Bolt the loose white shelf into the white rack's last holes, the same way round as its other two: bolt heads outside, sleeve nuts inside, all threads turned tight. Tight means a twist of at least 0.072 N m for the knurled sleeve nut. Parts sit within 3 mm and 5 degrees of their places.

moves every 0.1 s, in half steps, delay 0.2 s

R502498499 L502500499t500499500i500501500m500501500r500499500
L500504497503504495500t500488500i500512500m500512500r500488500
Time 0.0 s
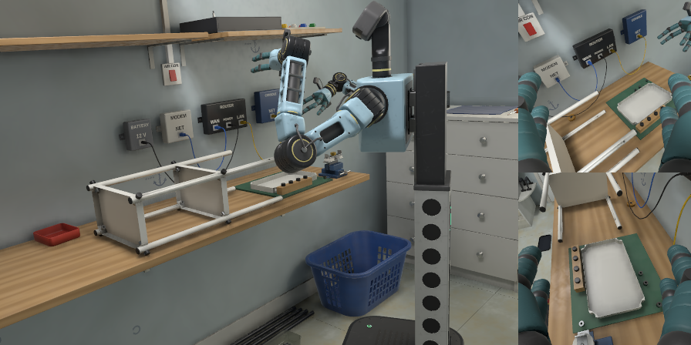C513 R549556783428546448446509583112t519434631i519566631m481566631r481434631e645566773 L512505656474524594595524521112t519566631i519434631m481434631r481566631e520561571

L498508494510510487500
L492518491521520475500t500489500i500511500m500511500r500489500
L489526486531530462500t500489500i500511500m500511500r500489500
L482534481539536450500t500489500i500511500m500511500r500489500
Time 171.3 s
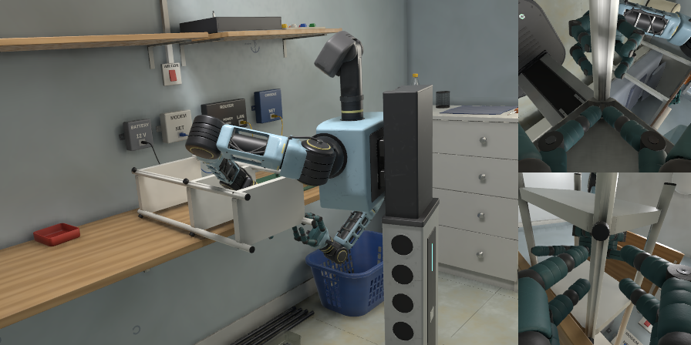C513 R526634639445429456560430539028t518477631i519522631m481522631r481477631e603617684 L514621630575563520548427549112t519592615i519408615m481489631r481505630e464542556

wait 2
Lm500495500r500504500
hold
Lm500495500r500504500
Lr500505500
Lr500505501
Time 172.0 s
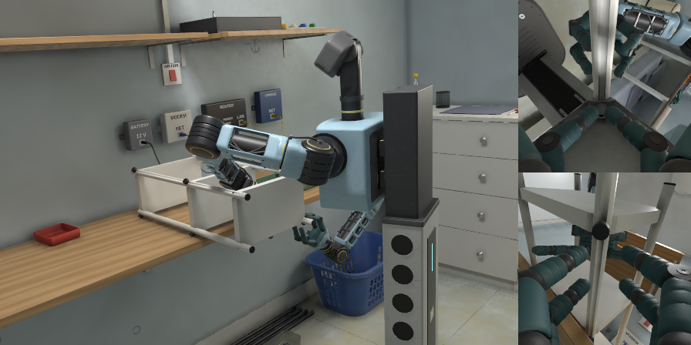C513 R526634639445429456560430539028t518477631i519522631m481522631r481477631e603617684 L514621630575563520548427549112t519592615i519408615m481485631r481509630e464542556

Lm500499500r500506501
Lr500505501
hold
hold
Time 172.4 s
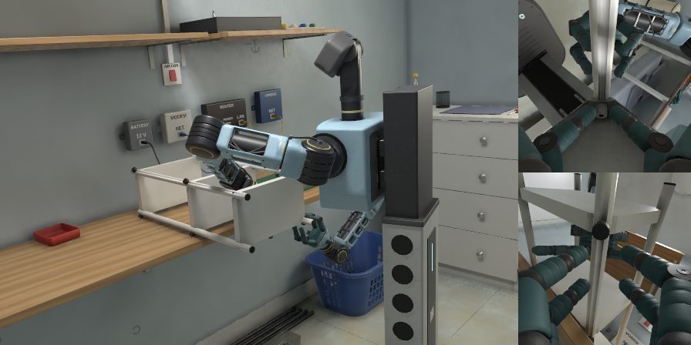C513 R526634639445429456560430539028t518477631i519522631m481522631r481477631e603617684 L514621630575563520548427549112t519592615i519408615m481483631r481515631e464542556

R505500493 L505498491497502505500
R508502488499502498500 L509496485492502509500r500501500
R512504483 L513496479487504516500
R512506480499504498500 L513496479486504517500
R509504485 L510496481
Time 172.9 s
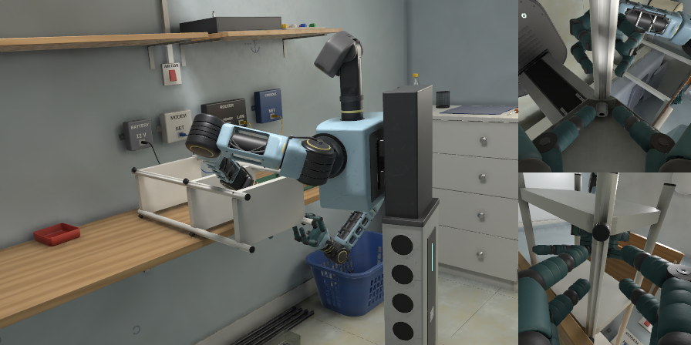C513 R527634637445429457560430539028t518477631i519522631m481522631r481477631e604617683 L515620628573567518551431551112t519592615i519408615m481483631r481516631e465539557

hold
hold
hold
hold
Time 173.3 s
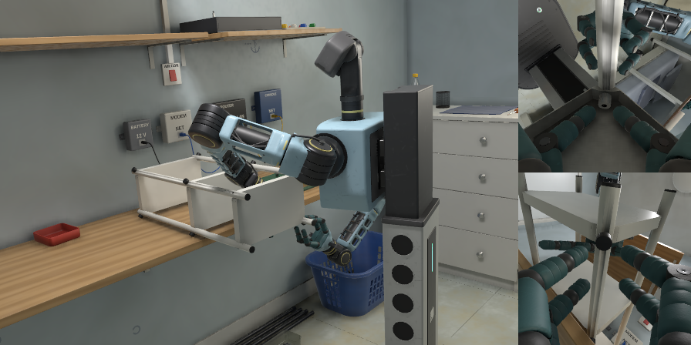C513 R528635636444429458560430539028t518477631i519522631m481522631r481477631e604617682 L516620626569571514556436553112t519592615i519408615m481483631r481517631e467535558

hold
R499494496 L505504503498500501500
R495490491 L509508505
R493486488 L512514508
R493484488 L514514507
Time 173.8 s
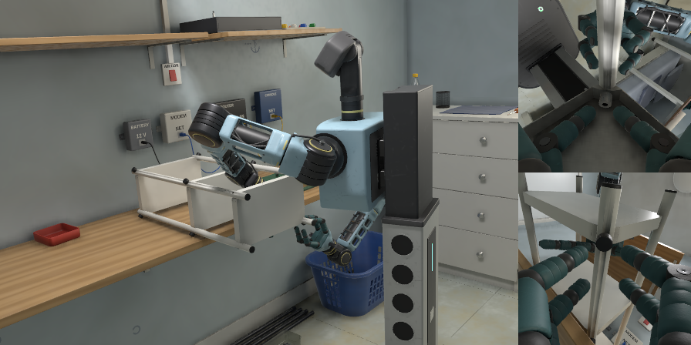C513 R527634635444429458560430539028t518477631i519522631m481522631r481477631e605617682 L516621627569571513556436553112t519592615i519408615m481483631r481517631e467535559

R490484488 L509510505
R491484489499500498500
R492488491
hold
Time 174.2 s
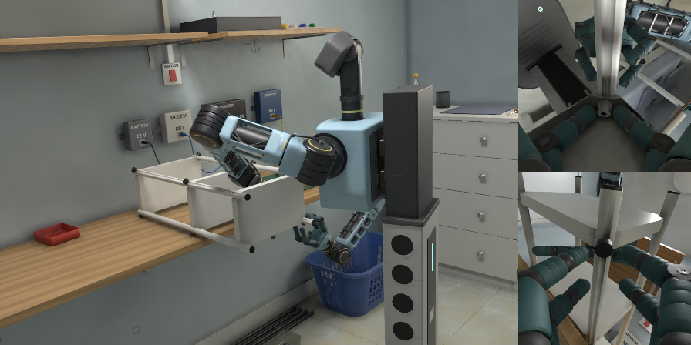C513 R526631634444429458560430539028t518477631i519522631m481522631r481477631e605617682 L518623628569572513556437553112t519592615i519408615m481483631r481516631e467536561

Lr500501500
Lr500502500
R502498499
Lr500503501
Lm500504500r500501501
Lr500496501
Lm500504500
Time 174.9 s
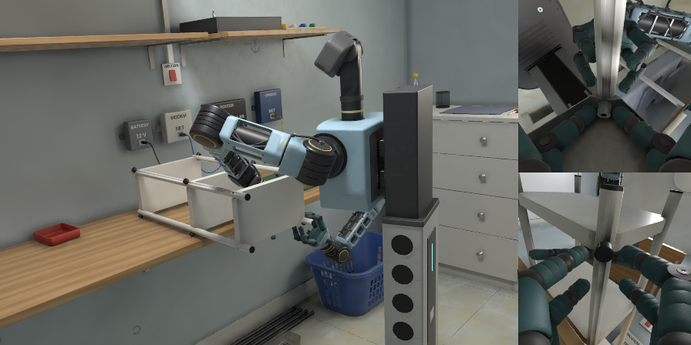C513 R525631633443429458559430539028t518477631i519522631m481522631r481477631e605617682 L518623628569572513556437553112t519592615i519408615m481485631r481516631e467536561

Lm500505500
Lr500496500
Lr500497499
Lm500506499r500495498
Lm500507499r500493498
Lm500508497r500492497
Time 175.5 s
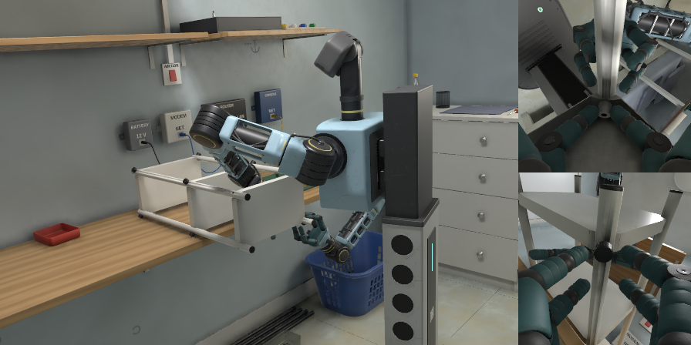C513 R525631633443429458559430539028t518477631i519522631m481522631r481477631e605617682 L518623628569572513556437553112t519592615i519408615m481487632r481512631e467536561

Lr500492497
L503500500500498500500m500508497
Lr500492497
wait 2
Ri500499500
Rt500505498i500491497m500492498r500507498
R502500499503504503500t500502500i500499500m500498500r500502500
R506498501515522516500t500507498i500489497m500490497r500510498
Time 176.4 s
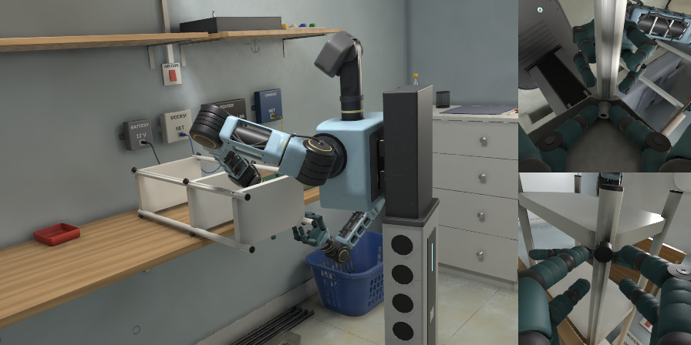C513 R525631633443429458559430539026t518478631i519520631m481521631r481478630e605617682 L518623628569572513556437554112t519592615i519408615m481487632r481512631e467536561

R510496502531542531500t500499501i500503501m500502501r500499501
R513494503544560541500
R513492503547564544500
R507492499536550535500
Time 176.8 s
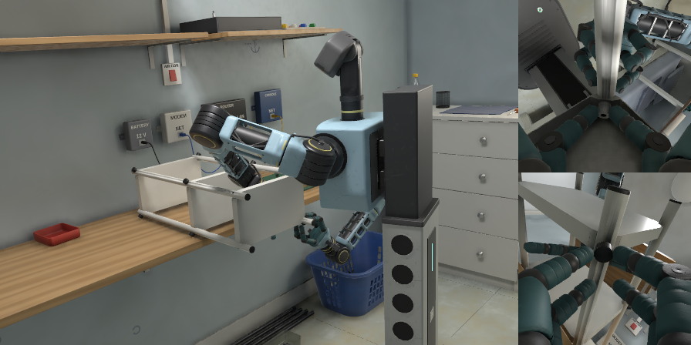C513 R526630633445427459573434520021t518481631i519518630m481518630r481482630e606618681 L518623628569572513556437554112t519592615i519408615m481487632r481512631e467536561

R503492497
R500494497
hold
hold
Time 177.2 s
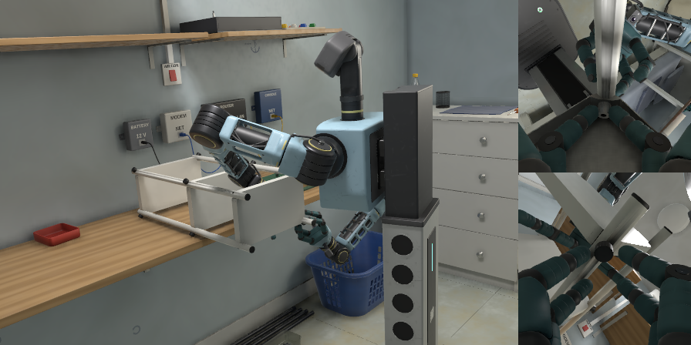C513 R527629633447426459583445493025t518480631i519520631m481520631r481480631e607618679 L518623628569572513556437554112t519592615i519408615m481487632r481512631e467536561

hold
R502498499t500505500i500495500m500495500r500504500
hold
R502498499501502502500t500505500i500495500m500495500r500504500
Rt500505500i500495500m500495500r500504500
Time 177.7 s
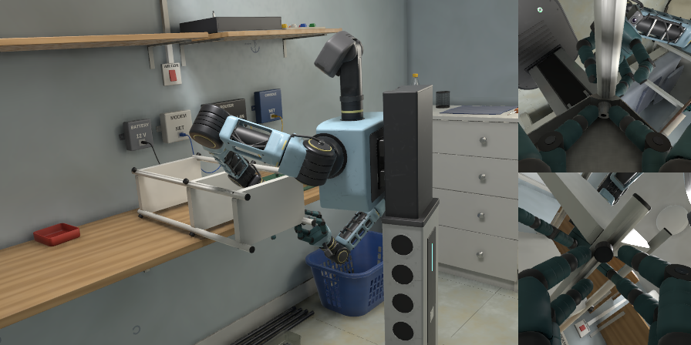C513 R527629633447426459583445493018t518483631i519518631m481517631r481482631e607618679 L518623628569572513556437554112t519592615i519408615m481487632r481512631e467536561

Rt500499500i500495500m500495500r500504500
R502500499497496497500t500499500i500499500r500504500
R497502500485478484500t500513494i500482492m500483492r500516493
R493504498473460473500t500526487i500467480m500469480r500531481
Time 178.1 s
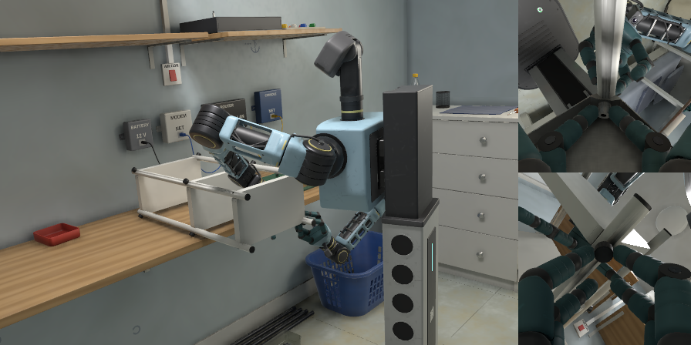C513 R527629633447426459583445493015t518483631i519515632m481512631r481487631e608618679 L518623628569572513556437554112t519592615i519408615m481487632r481511631e467536561

R493504498473462473500t500532480i500458467m500462469r500538470
Rt500530482i500459469m500469474r500532475
Rt501529483m500469475
Ri500458467m500468473r500532474
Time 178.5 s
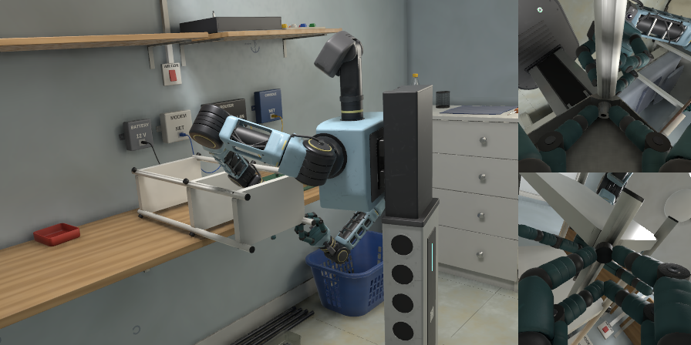C513 R526630633446427459576436513010t518487630i519513631m481504627r481494627e606618680 L518623628569572513556437554112t519592615i519408615m481487632r481511631e467536561

Rt501530482
hold
R502500499497496497500
R499502498485478484500
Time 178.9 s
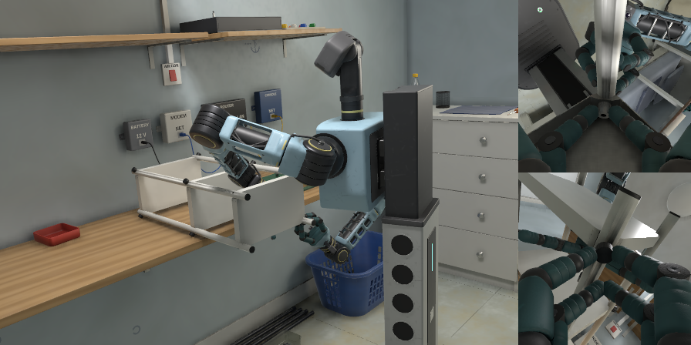C513 R526630633445427459575435515010t518487630i519513631m481504627r481494627e606618680 L518623628569572513556437554112t519592615i519408615m481487632r481511631e467536561

R497504497473460473500
R497504497473462473500
R499504498
R499502498491488492500
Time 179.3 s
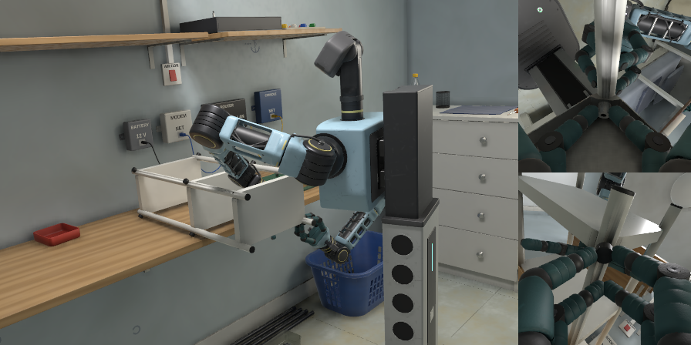C513 R525630633444428458565431532010t518487630i519513631m481504627r481494627e605617682 L518623628569572513556437554112t519592615i519408615m481487632r481511631e467536561

hold
hold
R502500499
R502500499497496497500t501529483i499458467m500469474
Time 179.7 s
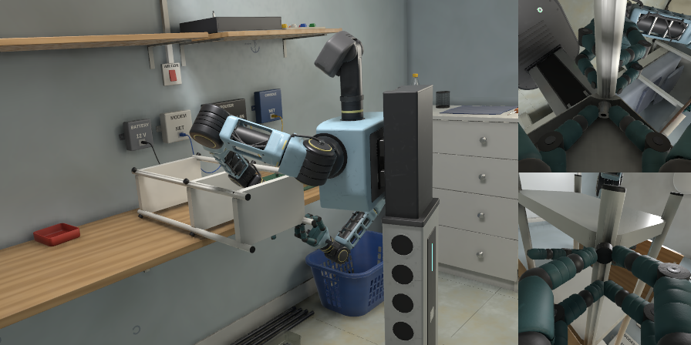C513 R525631633444428458561430538010t517487630i519513631m481504627r481494627e605618682 L518623628569572513556437554112t519592615i519408615m481487632r481512631e467536561

R500502497491486489500
R499502496482474481500
R499502496482474481500
hold
R499500498
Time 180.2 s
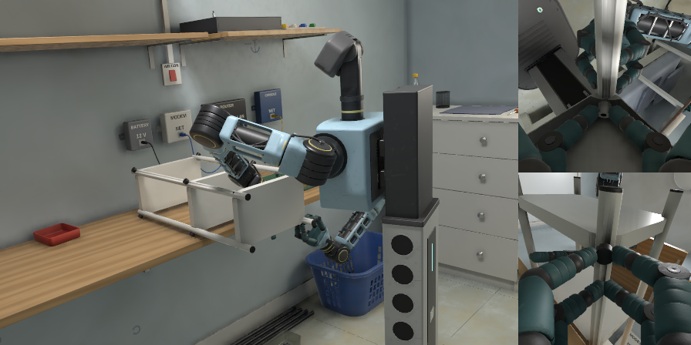C513 R525631633443429458552429548010t518487630i519513631m481504627r481494627e604617683 L518623628569572513556437554112t519592615i519408615m481487632r481512631e467536561

hold
hold
L502500496
Rt500521489i499466478m500475482r500525483 Lt500484511i500524514m500503499r500499500
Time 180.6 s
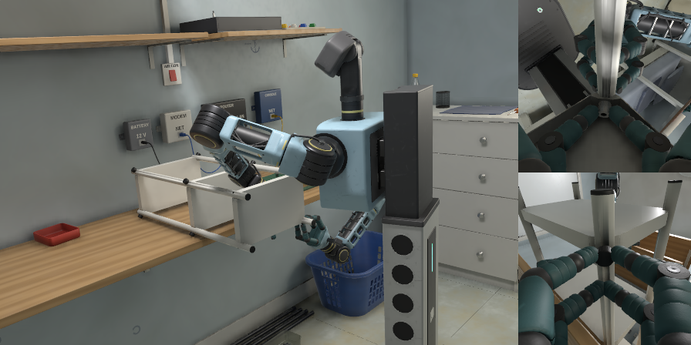C513 R525631632443430457549429552009t518488630i519513630m481504627r481494627e604617683 L518623628569572513556437554112t519592615i519408615m481487632r481512631e467536561

Rt500508497i500487494m500491495r500509495 Lt500462516i500538516
Rt500499500i500501500m500501500r500499500
Rt500497500i500503500m500503500r500497500 Li500522505r500498499
Rt500495500i500505500m500505500r500496500 L500498497t500486501i500515501
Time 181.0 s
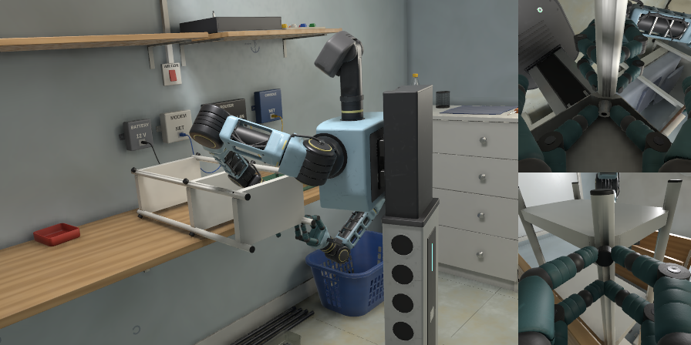C513 R525631633443430457548429552012t519486630i519514631m481505628r481493628e604617683 L518623628569572513556437554108t519561630i519437630m481487632r481513632e467536561

Rt500492501i500508500m500512502r500490502 Lt500488500i500513500
Rt500491501m500513503r500489503 Lt500488500i500512500
Rt500496501m500511503r500490503 Lt500489500i500512500
Ri500502500m500507501r500493501 Lt500488500i500512500
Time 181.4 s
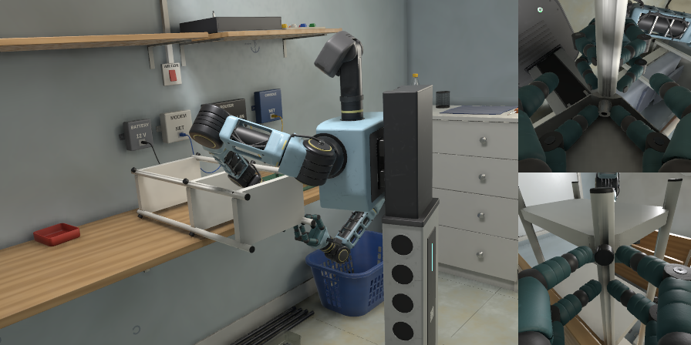C513 R525631633443430458549429552028t519477631i519522631m481517630r481483630e604617683 L518623628569572513556437554072t519544631i519455631m481486632r481513632e467536561

Rm500504501r500496501 Lt500488500i500512500
Lt500488500i500512500
Rr500498500 Lt500488500i500512500
Rm500501500r500499500 Lt500488500i500512500
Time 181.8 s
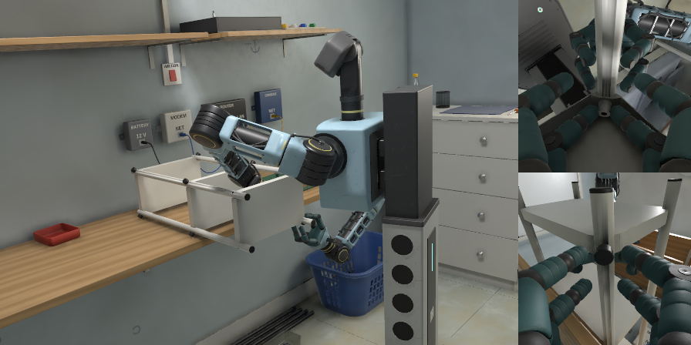C513 R525631633443430458549429551029t519477631i519523631m481521631r481479631e604617683 L518623628569572513556437554048t519531631i519467631m481486632r481513632e467536561

Lt500494500i500512500
Lt500494500i500505500
Li500505500
R502500499 Lm500495498r500505499
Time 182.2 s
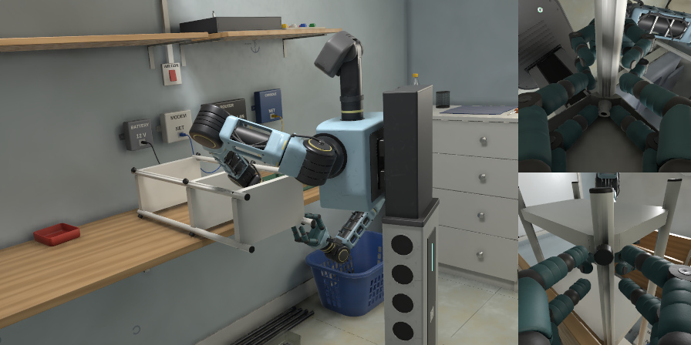C513 R525631633443430458549429551029t519477631i519523631m481522631r481478631e604617683 L518623628569572513556437554023t519519631i519480631m481486632r481513632e467536561

R503502500 L499496496r500506499e504492502
R505506503 L495490494m500495498r500506499e503490497
R510514510 L488484489m500498500r500502500
R516520513 L483478486501502502500
